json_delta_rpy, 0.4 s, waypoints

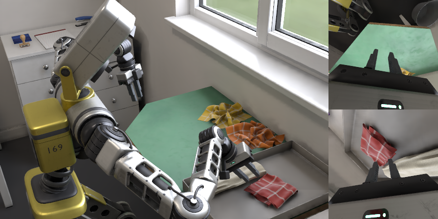R 476 -318 59, 59 -19 -78, -66 44 -61, 29. L 319 238 132, 13 -22 -97, 82 57 -2, 30. Base. Camera -156 -1078 875, 36 79 -50, 90 -44 -5

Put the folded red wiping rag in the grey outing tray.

{"right": {"position": {"x": -20.6, "y": 15.1, "z": 39.7}, "rotation": {"roll": 1.8, "pitch": 2.6, "yaw": 0.8}}, "left": {"position": {"x": 0.1, "y": 0.0, "z": 0.3}}, "base": {"forward": -0.1, "left": 0.0, "turn_left": 0.0}}
